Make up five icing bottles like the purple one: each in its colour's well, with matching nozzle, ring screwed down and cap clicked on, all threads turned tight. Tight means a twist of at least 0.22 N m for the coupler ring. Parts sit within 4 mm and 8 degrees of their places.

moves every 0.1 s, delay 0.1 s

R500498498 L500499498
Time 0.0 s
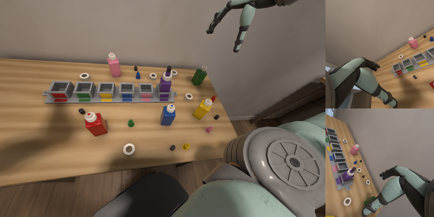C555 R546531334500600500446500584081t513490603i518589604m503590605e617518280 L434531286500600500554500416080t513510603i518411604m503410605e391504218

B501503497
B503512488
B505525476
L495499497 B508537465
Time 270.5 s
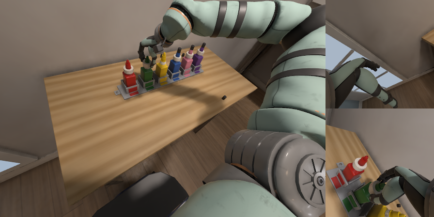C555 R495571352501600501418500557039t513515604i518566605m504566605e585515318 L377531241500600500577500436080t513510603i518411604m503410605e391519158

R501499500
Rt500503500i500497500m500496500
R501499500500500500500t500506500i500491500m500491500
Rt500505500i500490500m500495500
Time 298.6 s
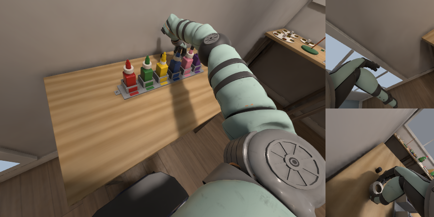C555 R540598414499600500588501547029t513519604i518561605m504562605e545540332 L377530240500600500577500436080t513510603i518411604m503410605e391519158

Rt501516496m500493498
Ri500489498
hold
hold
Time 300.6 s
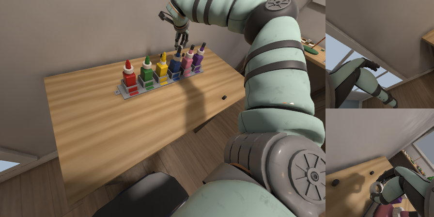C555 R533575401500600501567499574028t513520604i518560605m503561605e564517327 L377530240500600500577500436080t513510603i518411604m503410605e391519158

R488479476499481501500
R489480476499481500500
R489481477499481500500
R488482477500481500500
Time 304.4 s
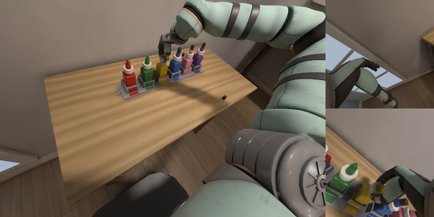C555 R511570363500600500462500592028t511520604i517560605m503561605e590515315 L377530240500600500577500436080t513510603i518411604m503410605e391519158

hold
hold
R501500500500521500500e483490506
R500500501499543500500
R500499501500551500500
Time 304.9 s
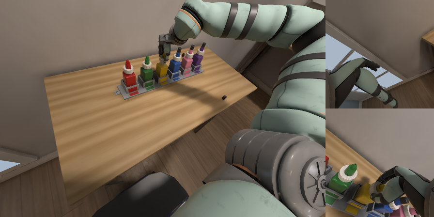C555 R511570363500600500482500598028t511520604i517560605m503561605e584512317 L377530241500600500577500436080t513510603i518411604m503410605e390519158

R500500501500552499500
R501500501500553499500
R502499500500553500500
R502499500500552500500
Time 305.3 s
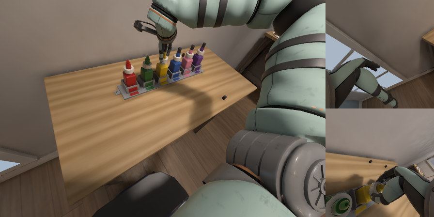C555 R511570364500600499549501587028t511519604i517559605m503561605e570507321 L377531241500600500577500436080t513510603i518411604m503410605e391519158

R502500500500552499500t504517496
R502500499500552499500
R502499499500552499500
R503500499500552500500
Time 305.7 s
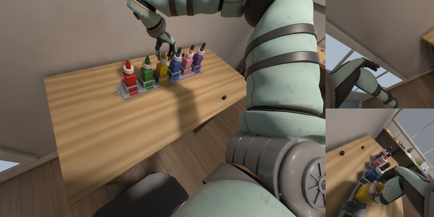C555 R512570364500600500596500526028t512520604i517560605m503561605e553507324 L377530240500600500577500436080t513510603i518411604m503410605e391519158

R503500499501552500500
R503500499500551500500
R502500499500551500500
R502500498500551500500
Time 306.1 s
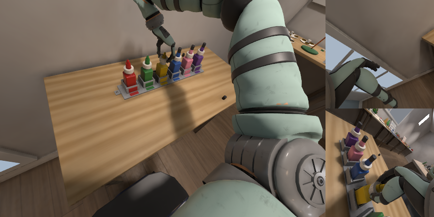C555 R512570364500600500581500442028t513519604i517560605m503561605e543514327 L377530240500600500577500436080t513510603i518411604m503410605e391519158

R502500498500552500500
R502500498500552501500
R502500498500552501500
R503500498500551501500t501517496e539521504
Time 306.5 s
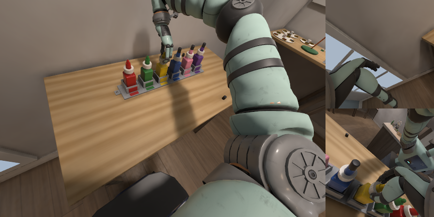C555 R512571363500600501517501401028t513519604i517560605m503561605e553523330 L377530240500600500577500436080t513510603i518411604m503410605e391519158

R502500498500552501500
R501500498500552501500
R501500498500552501500
R500500498500553501500
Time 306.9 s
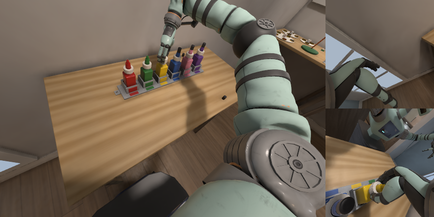C555 R513571363501600501451501413028t512519604i517560605m503561605e568528329 L377530240500600500577500436080t513510603i518411604m503410605e391519158

R500499499500553501500
R500499499500552502500
R500500499500552502500
R499500499500553501500
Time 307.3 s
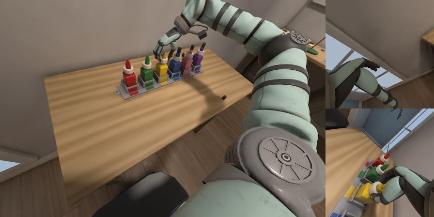C555 R512571363501600500401501484028t512520604i517559605m503561605e590528319 L377530241500600500577500436080t513510603i518411604m503410605e390519158

R499499500501548501500
R500499500501529502500
hold
R501499499500502501500
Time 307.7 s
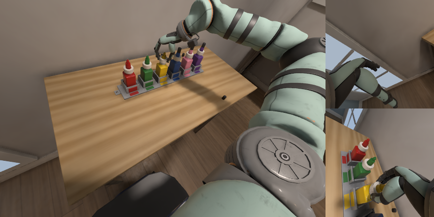C555 R512571363500600500408500539028t512519604i517559605m503561605e595526315 L377530241500600500577500436080t513510603i518411604m503410605e390519158

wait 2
Rt502513497i500492499m501495499
Rt501504499i500497499m500498499
Rt500499500i500501500m500501500
Rt500499500
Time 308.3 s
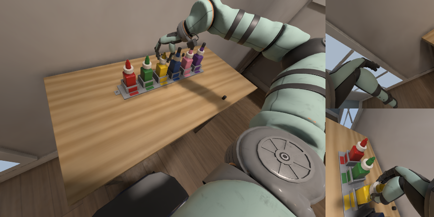C555 R512571362500600500408500539030t511518604i518561605m503562605e596526315 L377530240500600500577500436080t513510603i518411604m503410605e390519158

Rt500498500i500502500m500502500
Rt500498500i500502500m500502500
Rt500497500i500503500m500503500
Rm500502500
Rt501497500i500501500m500501500
hold
R500498500500496500500t501497500i500503500m500502500
R500499500500478499500t501496500i500505500m500504500
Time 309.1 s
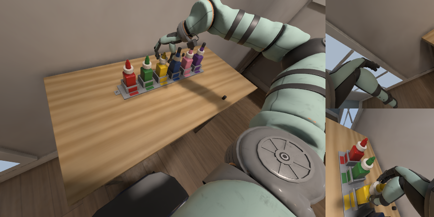C555 R512571362499600500408500539038t512514604i518564605m503566605e596526315 L377530240500600500577500436080t513510603i518411604m503410605e390519158

R501499499500459499500m500503500
R501499500500450500500t500497500
R500499500501448500500
R500498500501448500500
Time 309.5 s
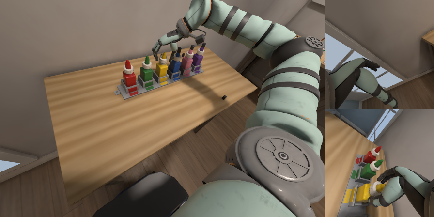C555 R512571363501600500402500478046t513510604i518569605m503569605e586530322 L377530241500600500577500436080t513510603i518411604m503410605e390519158

R500498499500448500500
R500498499500448500500
R500499499500449499500
R500499499501449499500
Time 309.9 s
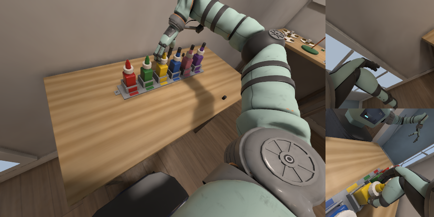C555 R512571363499600500447499415047t512509604i518569605m503569605e566530330 L377530240500600500577500436080t513510603i518411604m503410605e391519158

R500498499501448499500
R500497498501448499500
R501497499501448499500
R502498499501448499500
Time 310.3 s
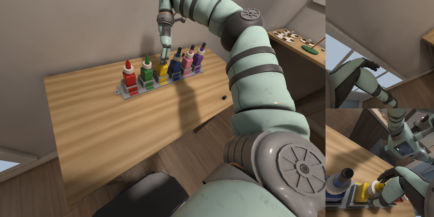C555 R512571363499600499512499401047t512509604i518569605m503569605e552523330 L377530240500600500577500436080t513510603i518411604m503410605e391519157

R502498499502448499500
R502498499501448499500
R502498499501448499500
R502498500501448499500
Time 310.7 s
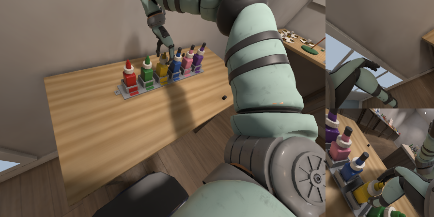C555 R512571363499600499579500439047t512509604i518569605m503569605e544514326 L377530240500600500577500436080t513510603i518411604m503410605e391519158

R502499500501449500500
R501499499500450500500
R501498499500449500500
R501498500500449500500
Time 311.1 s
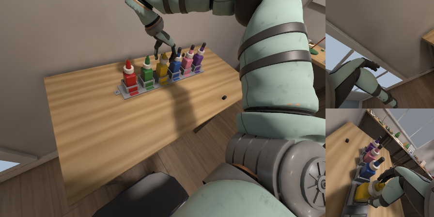C555 R512571363500600500597500524047t512509604i518569605m503569605e554506323 L377530240500600500577500436080t513510603i518411604m503410605e391519158

R501498500500450500500
R502498499500450501500
R502499499500449501500
R502499500500449501500
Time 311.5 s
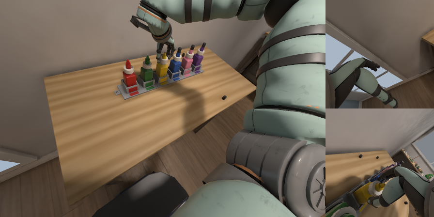C555 R512571363500600500560500580047t512509604i518569605m503569605e566505321 L377530240500600500577500436080t513510603i518411604m503410605e391519158

R501499500500450501500t500503500i500497500m500497500
R502499500500450500500t500506500m500498500
R502498500499449500500t500503500m500498500
R502499500499449501500t500505500i500497500m500498500
